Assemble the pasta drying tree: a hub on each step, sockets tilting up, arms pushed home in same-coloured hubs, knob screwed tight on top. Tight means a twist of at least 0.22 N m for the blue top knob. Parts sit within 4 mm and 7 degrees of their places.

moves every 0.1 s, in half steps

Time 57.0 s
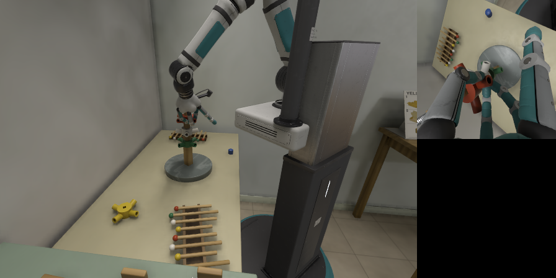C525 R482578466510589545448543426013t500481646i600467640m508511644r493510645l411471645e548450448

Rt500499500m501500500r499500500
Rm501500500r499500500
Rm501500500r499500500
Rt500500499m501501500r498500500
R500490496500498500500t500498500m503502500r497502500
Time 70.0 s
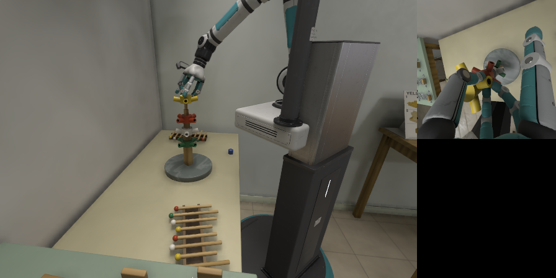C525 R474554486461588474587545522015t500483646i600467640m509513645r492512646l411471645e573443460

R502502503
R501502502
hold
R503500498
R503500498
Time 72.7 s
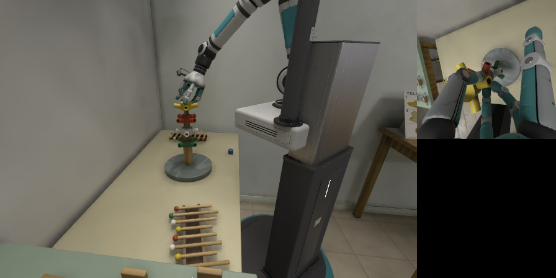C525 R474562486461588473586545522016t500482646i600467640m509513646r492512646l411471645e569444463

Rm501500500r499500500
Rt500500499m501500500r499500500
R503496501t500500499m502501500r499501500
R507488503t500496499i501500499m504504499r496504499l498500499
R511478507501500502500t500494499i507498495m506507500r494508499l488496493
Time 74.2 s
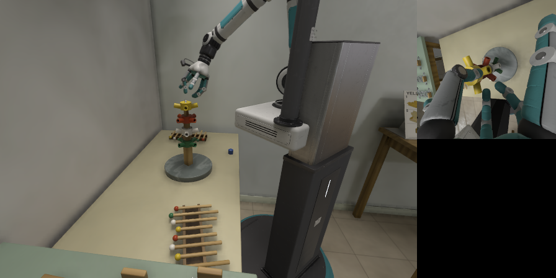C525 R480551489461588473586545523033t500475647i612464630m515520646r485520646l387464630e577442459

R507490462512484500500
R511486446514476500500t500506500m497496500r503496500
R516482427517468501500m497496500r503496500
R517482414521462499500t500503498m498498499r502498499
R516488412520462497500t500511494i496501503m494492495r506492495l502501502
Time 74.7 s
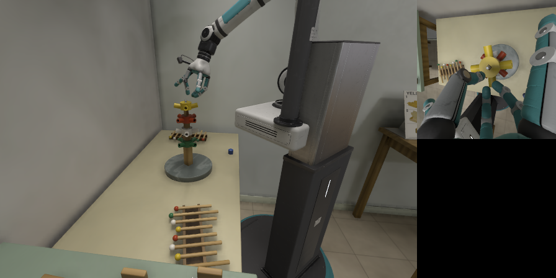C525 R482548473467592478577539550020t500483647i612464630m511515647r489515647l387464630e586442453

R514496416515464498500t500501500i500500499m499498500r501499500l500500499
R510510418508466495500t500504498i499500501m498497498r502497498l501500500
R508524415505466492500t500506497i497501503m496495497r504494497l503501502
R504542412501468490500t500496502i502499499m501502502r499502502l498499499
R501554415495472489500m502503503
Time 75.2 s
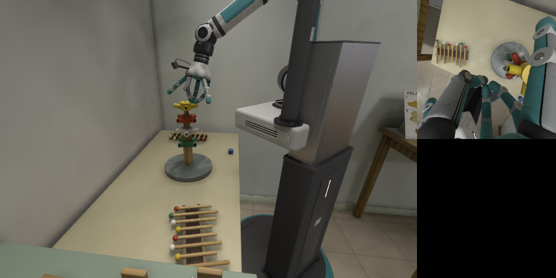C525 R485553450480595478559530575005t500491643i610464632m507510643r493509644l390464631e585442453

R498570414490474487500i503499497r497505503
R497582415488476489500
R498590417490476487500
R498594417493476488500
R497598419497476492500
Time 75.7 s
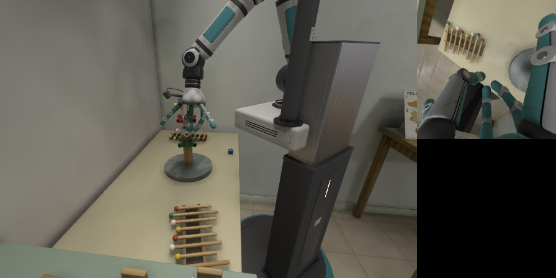C525 R484575426498595469543529585017t500483647i613463629m510514647r490514647l387463629e560446451

R500600420501474494500
R500600420507470496500
R501602422513468499500
R502602423519464500500
R505602424521464499500
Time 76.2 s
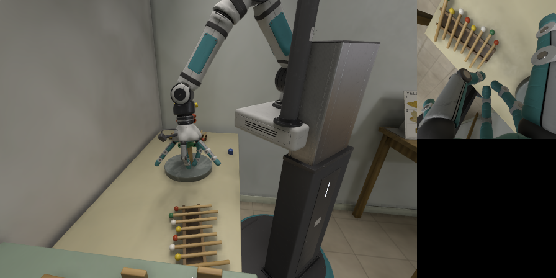C525 R484602405510597480518518597017t500483647i613463629m510514647r490514647l387463629e536459437

R504596431521466499500
R504584439519468500500
R504568450516472499500
R505554462512478497500
R501534476508486497500
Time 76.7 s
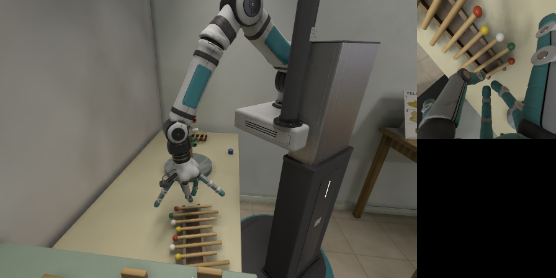C525 R485624390515599500490502600017t500483647i613463629m510514647r490514647l387463629e525477418

R500520486504492500500
R501508494
hold
hold
hold
hold
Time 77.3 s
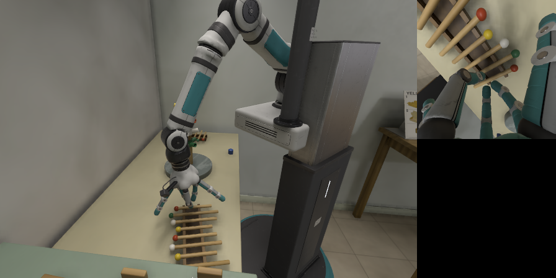C525 R485627388515599502487500599017t500483647i613463629m510514647r490514647l387463629e524479416

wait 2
R498498501
hold
R501498502
hold
R501500502
R501506502
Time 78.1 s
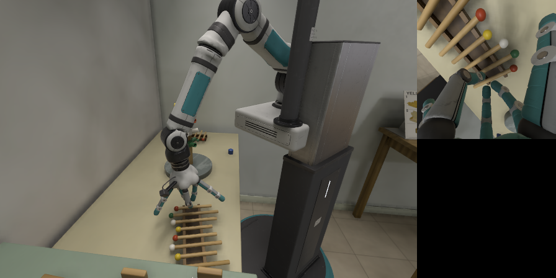C525 R485627388515599502487500599017t500483647i613463629m510514647r490514647l387463629e524480416

R501514502
R501530502
R500542500
R500544500
R500538500
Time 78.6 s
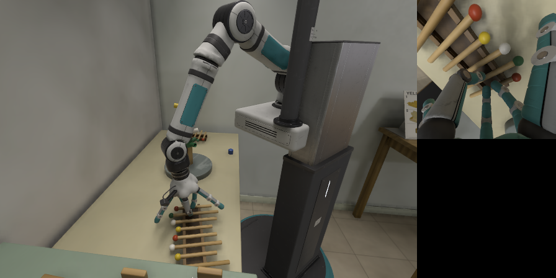C525 R484635388516599502487500599017t500483647i613463629m510514647r490514647l387463629e520486414

R502526503
R501516502t500502500m499498500r501499500
Rt500505500m497496500r503496500
Rt500505500
Rt500505500m497496500r503496500
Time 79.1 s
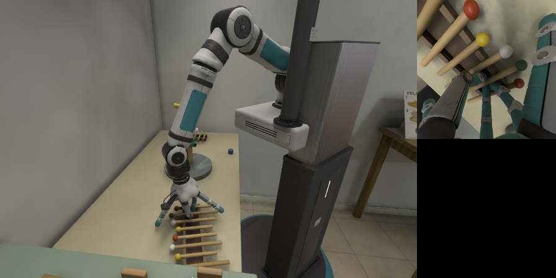C525 R484640388515599502487500599011t500486647i613463629m508511647r492511647l387463629e519489413

Rt500500499m500500499
Rt500513492i498501502m493490493r507490493l502501502
R501500502t500525482i495502505m487481485r513482485l506502505
Rt500533474i494502505m482475478r517476477
Ri494502505m483477479l506502505
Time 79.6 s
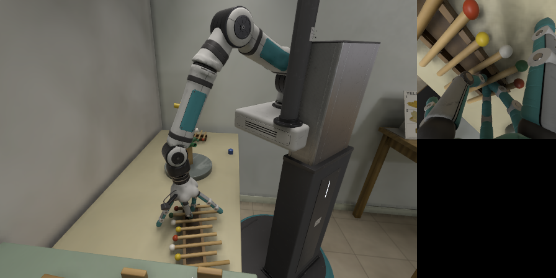C525 R484640388515599502487500599006t500489646i608465633m506509646r494509646l392465633e519489413

R501496502t500531475i494502505m484477479r515477479l506502505
R501490502i494502505l506502505
R501480502i494502504l506502504
R501464502i494502504l506502504
R499452506498500501500i494502504m485476479l506502504
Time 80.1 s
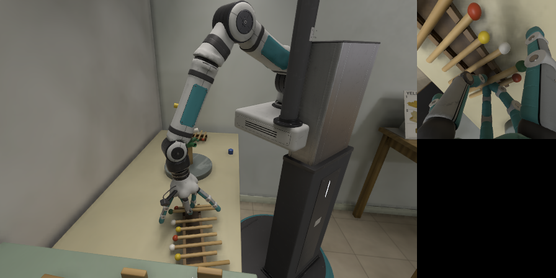C525 R484634388515599502487500599006t500489646i600468640m506509646r494509646l401468640e520486414

R492454521498502504500i493502504l507502504
R483460541495502508500i493502504l507502504
R471462563493504511500
R459460582491506515500i496501502l504502502
R448460598489510516500
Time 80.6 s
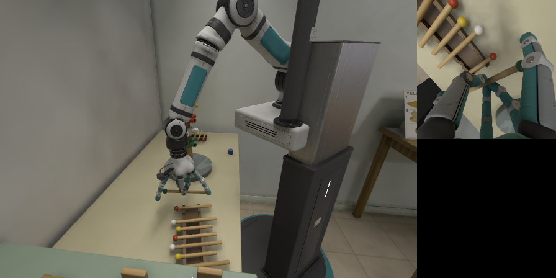C525 R476624403505600495491505599006t500489646i592470644m506509646r494509646l408470644e523475425

R442460607490516514500
R438464609492526510500i498501501l502500501
R436468608493534504500
R434472609496540500500
R432474611497544495500
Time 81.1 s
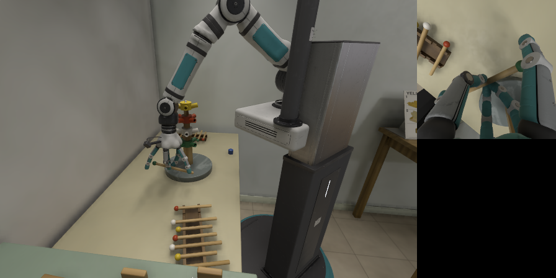C525 R460616430498599488515512598006t500489646i590471645m506509646r494509646l410471645e521471445

R431478609499550491500
R432480611500552488500
R438480612499550491500
R444478615500544496500i499500500m486476479r514476479
R457476616498534501500
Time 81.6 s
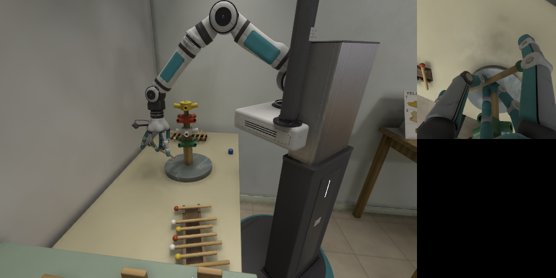C525 R443610460500599486557511581006t500489646i589471645m506509646r494509646l411471645e516477461

R470476615497526507500
R484474611496514512500
R496474606494504518500
R507474602495496522500
R514476598494492525500
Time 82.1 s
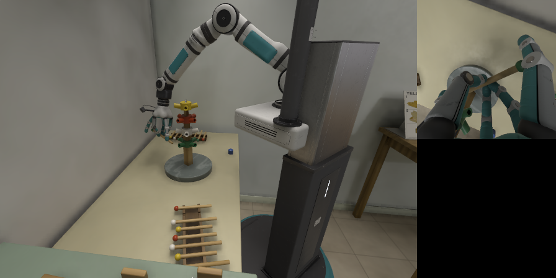C525 R438604492485597481563524574006t500489646i589471645m506509646r494509646l411471645e520476476

R514478583495490522500
R514484564497492518500
R518490536500496512500
R524496511500498507500
R522500493m487475480
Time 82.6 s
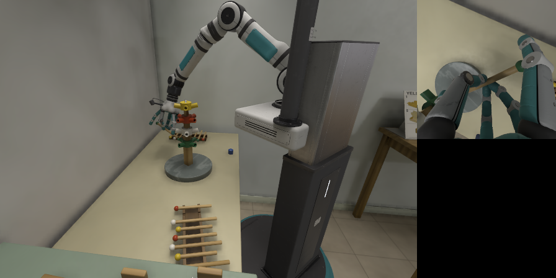C525 R442601503474594478555533576006t500489646i589471645m506509646r494509646l411471645e526473483

R520502490
R512500493
hold
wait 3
R503496498
hold
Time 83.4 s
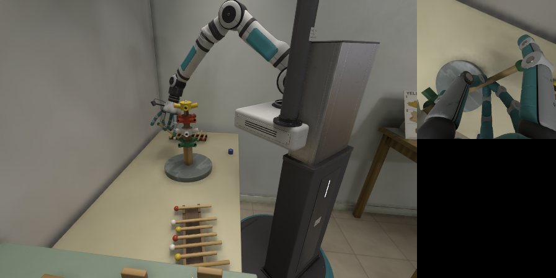C525 R444602502474594478555533576006t500489646i589471645m506509646r494509646l411471645e526472483

R503498498
hold
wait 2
R506500494499500498500
R509502492
R509502492m487475480r513475479
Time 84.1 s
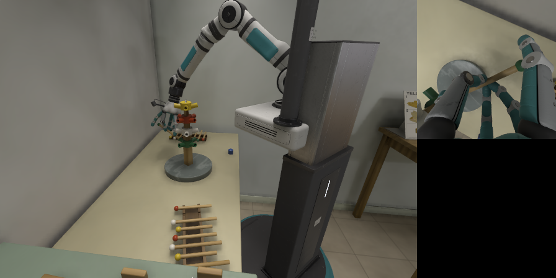C525 R445602501475594478556533576006t500489646i589471645m506509646r494509646l411471645e526472483

R509500492
R510500494
R508500495
hold
R503498498
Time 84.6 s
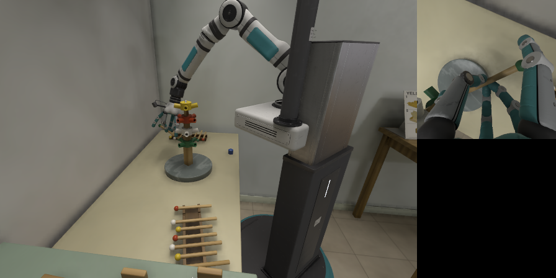C525 R446603500475594478556533576006t500489646i589471645m506509646r494509646l411471645e527471482

hold
hold
R508498495
R512500493
R511500491
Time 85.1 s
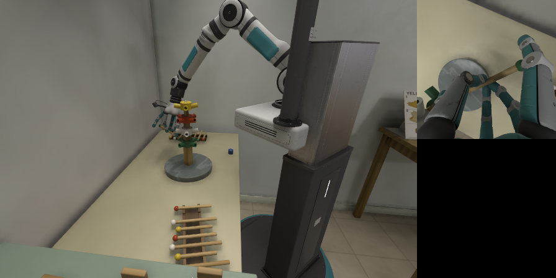C525 R447603499475594478556533576006t500489646i589471645m506509646r494509646l411471645e527471482

R509500492
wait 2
R504498500
hold
R506498499m488475480
R510500494
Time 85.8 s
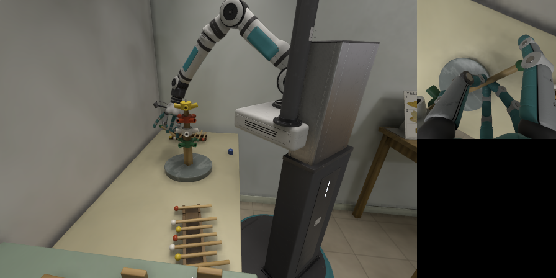C525 R448603498475594478556533576006t500489646i589471645m506509646r494509646l411471645e528470482

R516502488
R519504486
R519502486
R514502489
hold
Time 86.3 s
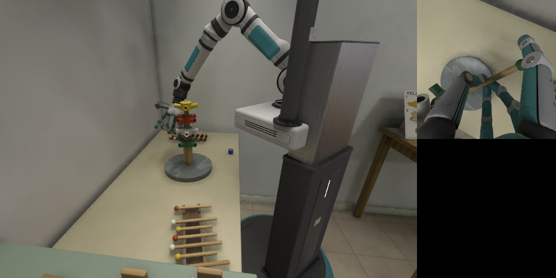C525 R451604496474594478556533576006t500489646i589471645m507509646r495509646l411471645e529469480

R507500496
R504500500
R501498502r511475479
R498498504
hold
hold
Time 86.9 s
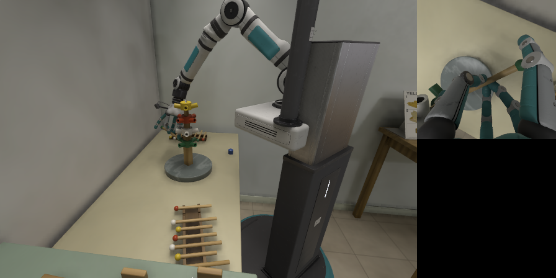C525 R450604496475594477556533576006t500489646i589471645m506509646r494509646l411471645e528469481

hold
Rt500517489m494486491r506486491
R501496502498502501500t500501500m500499500r501500500
Rt500499500m501500500r500501500
R501498502500500500500m501501500
Rt500500499r500500499
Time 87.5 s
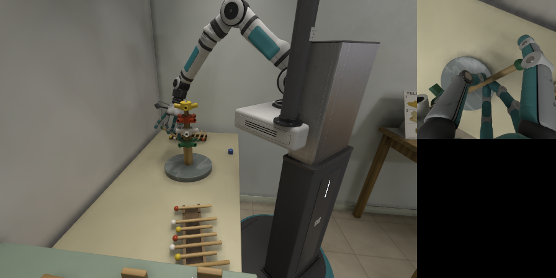C525 R450604496475594477556533576010t500486647i589471645m507511646r493511646l411471645e528469481

R503498501t500500499m501501499r500500499
Rt500498499m502502499r499502499
hold
hold
Ri509497495r499501500l491497495
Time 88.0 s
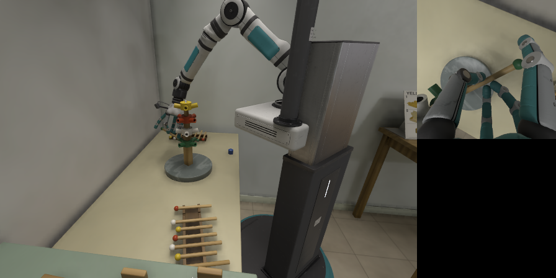C525 R450604497475594477556533576014t500484646i589471645m509512645r492512645l411471645e528469481

Ri516495491m501501501r499501501l487496492
R502492503t500499501i516495491r499501501l484495489
R501484506i515495490r499501501l487496491
R500478512i510497492l490497493
R498476513i505498495l494498495
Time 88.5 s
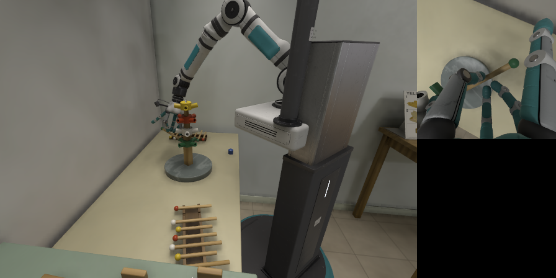C525 R450601499475594477556533576017t500483647i609464632m510513646r491514646l393465634e529469481

R498476515i504499496l495498496
R494476518501498502500t500499500m501502500r498502500l494498495
R487472520498496504500
R478466518495494508500t500498500l495499496
R462456507489492516500t500499500l497499497
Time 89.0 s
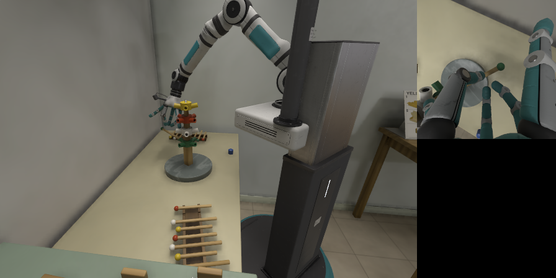C525 R445593503472592474552537577021t500481647i609465633m511515646r489515646l387463629e531468483

R446448493484486524500l500500499
R433438487481482533500l501500501
R426434483479480539500t500502499m500499500r501499500
R434438477482476539500t500503498r501499499
R447446467488474538500t500509496i502499498m496494497r504494497l503501503
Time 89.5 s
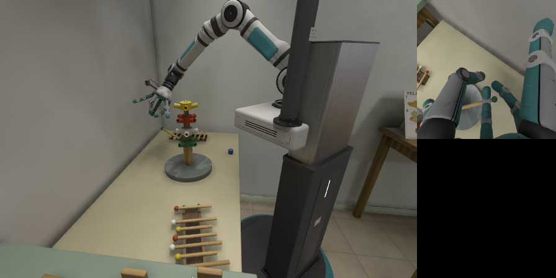C525 R427578498453575453522561576019t500483646i609465633m511515646r490515646l387463629e529471486

R464456457496472535500t500499500i504499496m500501500r499500500l501500500
R478466445503466536500t500504498i503499498m497496498r503496498l501500501
R491474433511460536500t500509495i499500500m494492495r506492495l503501503
R504482422516456537500t500515492i496501503m492489493r508489493l505502505
R515488411522452538500t500511494i494502505l507502506
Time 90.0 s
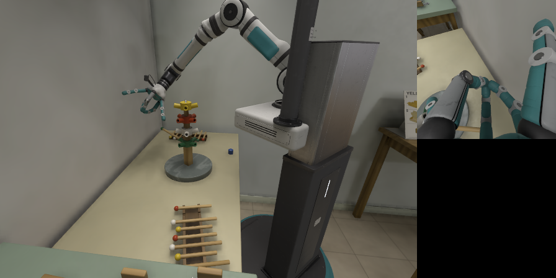C525 R422570480449563441474554580000t500495640i607465634m506506642r494506642l392465634e528470482

R526492401524448539500t500489506i505498496m504507504r496507504l496499496
R536500391528442541500t500488507l494498495
R543506384531438542500m503507504l493498494
R549510382531438542500l496499496
R555512384531436542500i501500499r500501501
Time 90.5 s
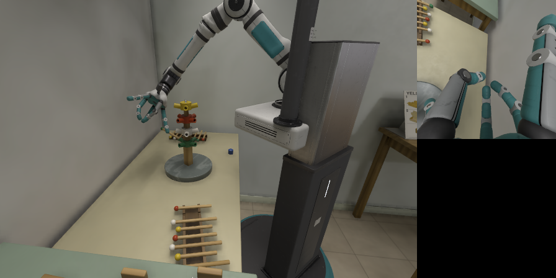C525 R433572450460563433421513560017t500483647i612463630m510513646r490513646l389464631e530464471

R557518384530436540500l499499499
R559522386528436541500i501500499l496499497
R557528391528434541500l496499496
R559534395527434540500l498500498
R560540399527434540500l499499499
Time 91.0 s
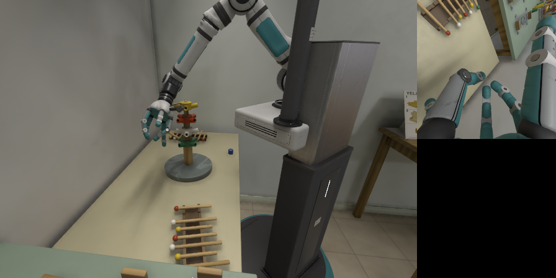C525 R448580420477569431405470502017t500483647i611464631m510514646r490514646l389464631e531461459

R562544403526432538500l498499498
R562552410527432535500
R561560417526432534500l499500499
R564568425525432529500
R564576432528430525500
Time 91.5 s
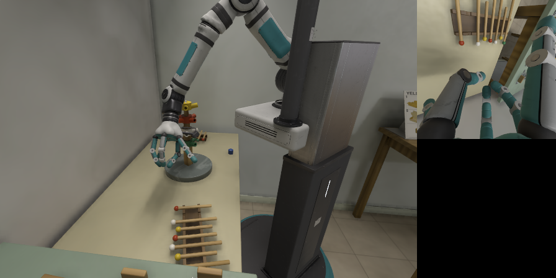C525 R465597398496581441437452439017t500483647i611464631m510514646r490514646l388464629e528463446

R564584437528428523500
R565590441526428519500
R562588448523432514500
R556578453520438509500
R545564463516448507500
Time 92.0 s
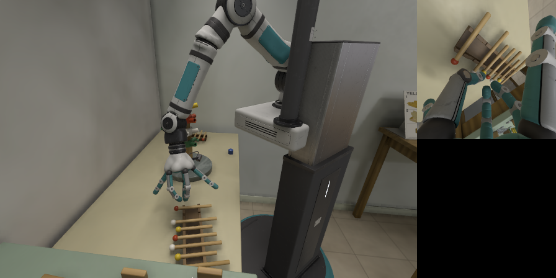C525 R481620384515592463494464407017t500483647i611464631m510514646r490514646l387464629e522474429

R536550471509458504500
R526532481506472501500
R515518490503484501500
R507508496
R503502498500498500500
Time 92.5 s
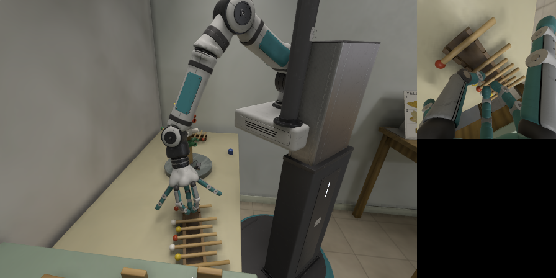C525 R486627380520593470512467406017t500483647i611464631m510514646r490514646l387464629e520480421

hold
R501498502
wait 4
R501498502
hold
hold
R501506502
R501516502
